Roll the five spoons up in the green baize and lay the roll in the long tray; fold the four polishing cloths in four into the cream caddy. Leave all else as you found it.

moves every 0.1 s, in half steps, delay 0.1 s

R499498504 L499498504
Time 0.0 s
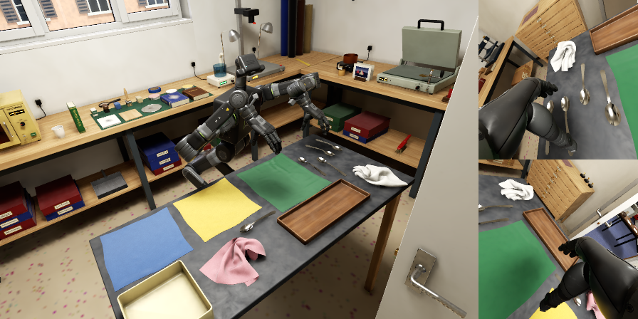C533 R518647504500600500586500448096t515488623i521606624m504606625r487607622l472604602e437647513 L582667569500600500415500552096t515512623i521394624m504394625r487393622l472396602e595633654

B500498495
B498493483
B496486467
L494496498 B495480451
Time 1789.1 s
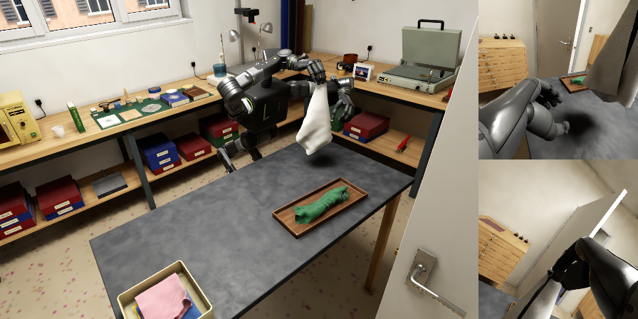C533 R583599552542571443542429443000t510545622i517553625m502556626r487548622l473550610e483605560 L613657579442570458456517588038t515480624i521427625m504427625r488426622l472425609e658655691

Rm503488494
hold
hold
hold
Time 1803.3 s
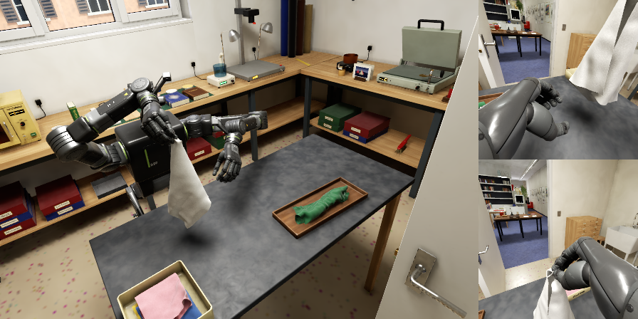C533 R443599446560572465486466407000t511545622i519552625m503556627r487548622l473549610e351603456 L469657473442570457456517588038t515480624i521427625m504427625r488426622l472425609e514655585

hold
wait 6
R496496500504498500500
R496496500509498499500
R496498499515496499500
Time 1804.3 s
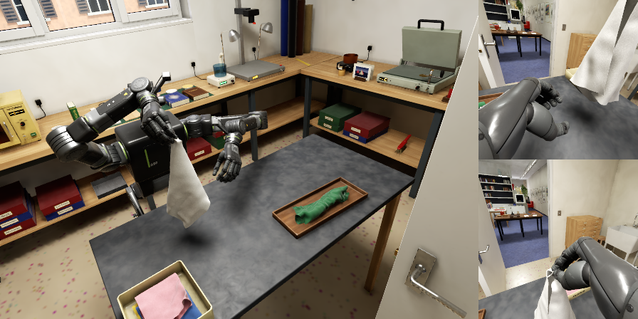C533 R443598446560572466487467406000t511545622i519552625m503556627r487547622l473549610e351603456 L469657473442570457456517588038t515480624i521427625m504427625r488426622l472425609e514655585

R497498497523492500500
R496496494530490501500e496506494
R496496494533488502500
R495496496533488502500
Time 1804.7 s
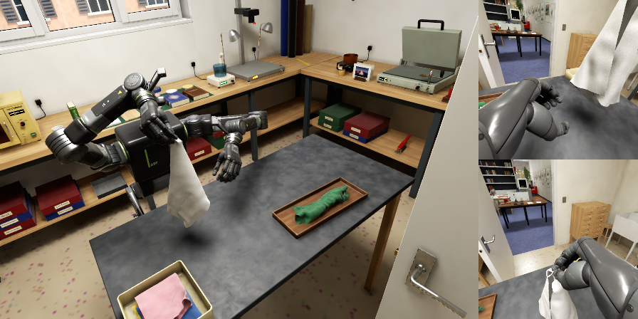C533 R443598446561578485493486401000t511545622i519552625m503556627r487547622l473549610e351604455 L469657473442570457456517588038t515480624i521427625m504427625r488426622l472425609e514655585

R497498497535486503500
R498498495535486505500
R500498496535486505500
R500498496535488505500
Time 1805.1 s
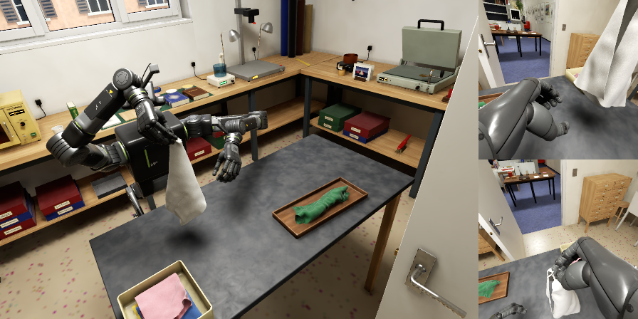C533 R443598446560580506502507400000t511545622i519552625m503556627r487547622l473549610e352606453 L469657473442570457456517588038t515480624i521427625m504427625r488426622l472425609e514655585

R498498495534488506500
R498498495533486508500
R499498497533484508500
R500500496535486509500
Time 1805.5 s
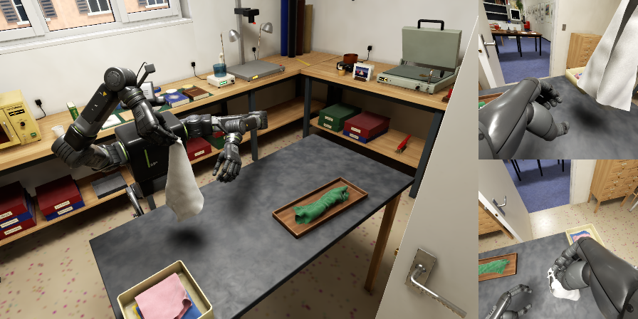C533 R443598446554578533511533406000t511545622i519552625m503556627r487547622l473549610e357608453 L469657473442570457456517588038t515480624i521427625m504427625r488426622l472425609e514655585

R500500496535486509500
R500500496533486508500
R499500497533484510500
R499500497531486509500
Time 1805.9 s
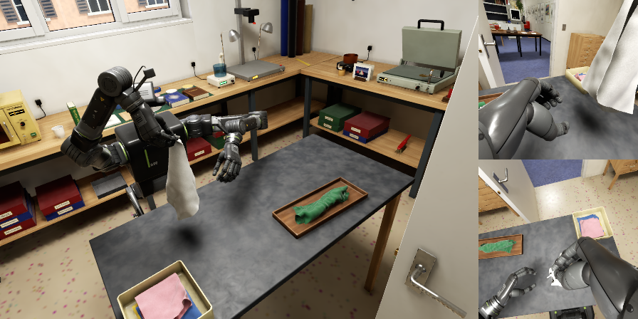C533 R443598446546571553516552416000t511546622i519552625m503556627r487547622l473549610e363608454 L469657473442570457456517588038t515480624i521427625m504427625r488426622l472425609e514655585

R499500497524488509500e534486528
R498500499517492506500
R497498501511494504500
hold
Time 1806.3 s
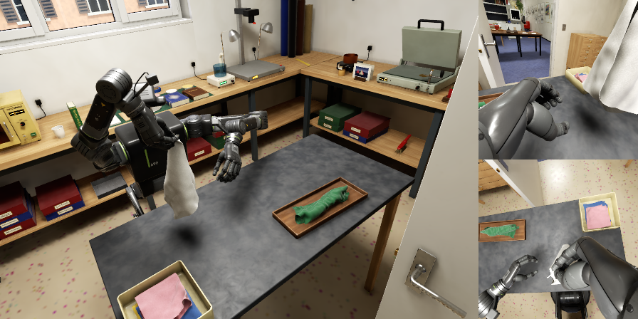C533 R443598446537564568519566427000t511546621i519552625m503556627r487547622l473549610e371606460 L469657473442570457456517588038t515480624i521427625m504427625r488426622l472425609e514655585

hold
hold
R496498500
hold
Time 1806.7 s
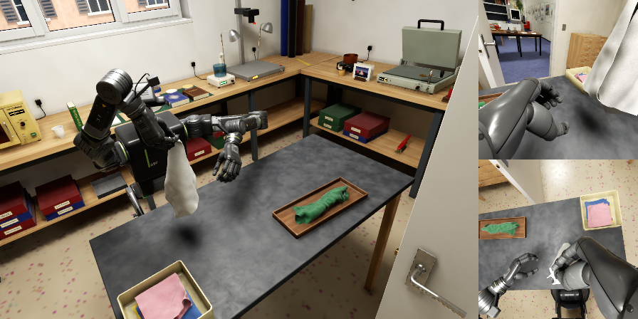C533 R443599446537563568519567428000t511546621i519552625m503556627r487547622l473549610e371606460 L469657473442570457456517588038t515480624i521427625m504427625r488426622l472425609e514655585

hold
hold
hold
hold
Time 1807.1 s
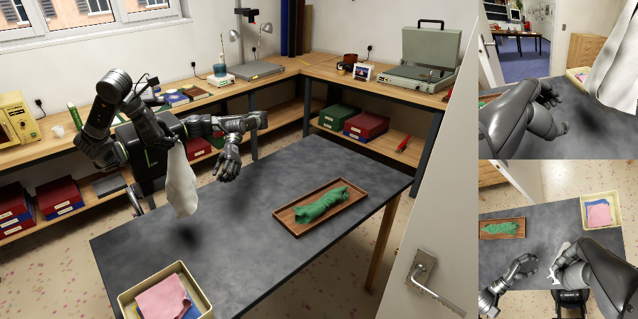C533 R443599446537563568519567428000t511546621i519552625m503556627r487547622l473549610e371606460 L469657473442570457456517588038t515480624i521427625m504427625r488426622l472425609e514655585

hold
hold
hold
hold
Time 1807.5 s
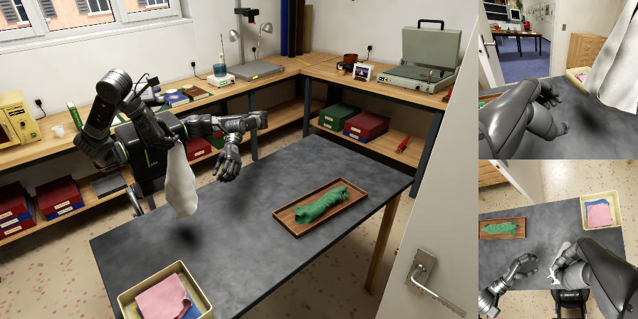C533 R443599446537563568519567428000t511546621i519552625m503556627r487547622l473549610e371606460 L469657473442570457456517588038t515480624i521427625m504427625r488426622l472425609e514655585

hold
hold
hold
hold
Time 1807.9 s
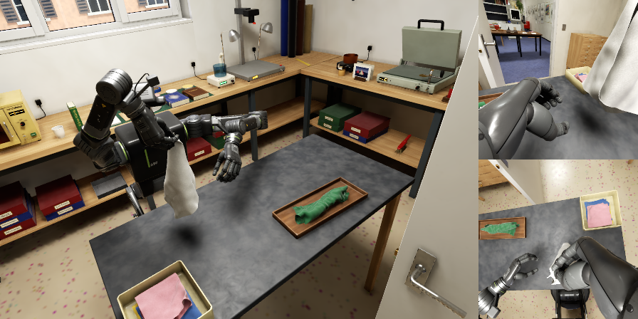C533 R443599446537563568519567428000t511546621i519552625m503556627r487547622l473549610e371606460 L469657473442570457456517588038t515480624i521427625m504427625r488426622l472425609e514655585

hold
hold
hold
hold
hold
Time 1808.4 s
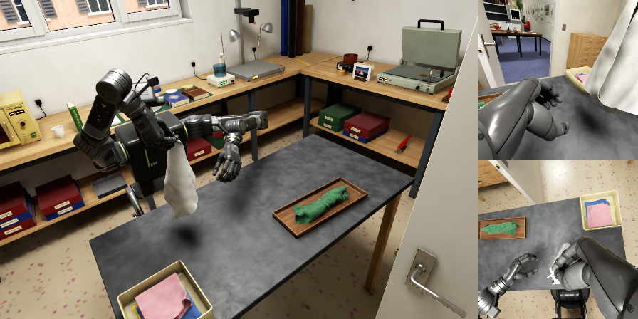C533 R443599446537563568519567428000t511546621i519552625m503556627r487547622l473549610e371606460 L469657473442570457456517588038t515480624i521427625m504427625r488426622l472425609e514655585

hold
hold
hold
hold
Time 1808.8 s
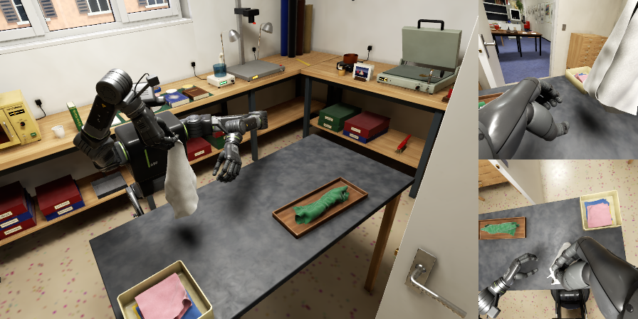C533 R443599446537563568519567428000t511546621i519552625m503556627r487547622l473549610e371606460 L469657473442570457456517588038t515480624i521427625m504427625r488426622l472425609e514655585

hold
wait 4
R496498500502502501500
R494498500506506500500
R491500501510514502500e483500494
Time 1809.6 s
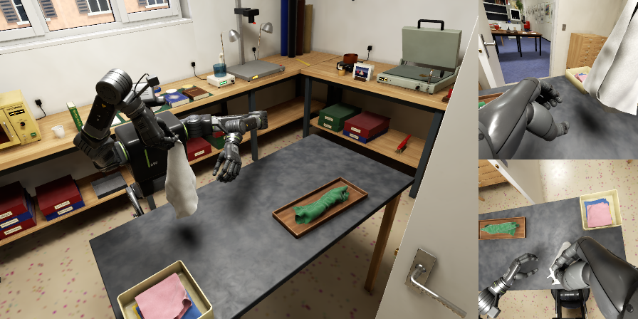C533 R443598446537563568518567428000t511546621i519552625m503556627r487547622l473549610e371606460 L469657473442570457456517588038t515480624i521427625m504427625r488426622l472425609e514655585

R489502502515518501500e473500488
R484502503517524500500
R483502504519526501500
R483504504522528500500
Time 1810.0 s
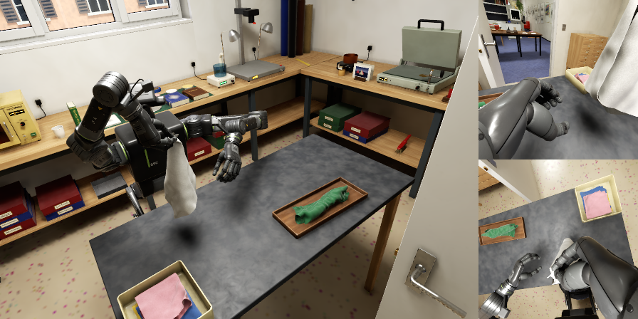C533 R442599446546556569509574434000t511546621i519552625m503556627r487547622l473549610e366606457 L469657473442570457456517588038t515480624i521427625m504427625r488426622l472425609e514655585

R483504504523528500500
R484504503522530498500
R483502504520528497500
R485502505518526498500
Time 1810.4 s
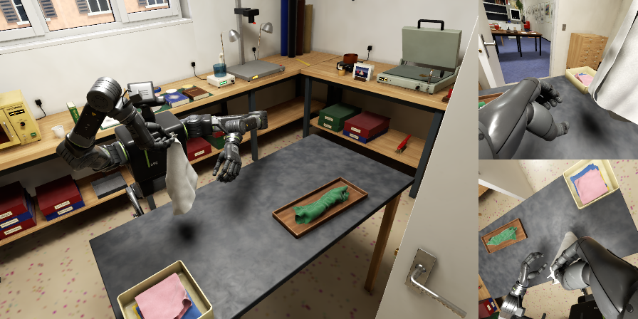C533 R440600446560546566497583445000t511546621i519552625m503556627r487547622l473549610e359610452 L469657473442570457456517588038t515480624i521427625m504427625r488426622l472425609e514655585

R486502503518522498500
R490500503513516499500
R493500502507510498500
R497498503503504499500
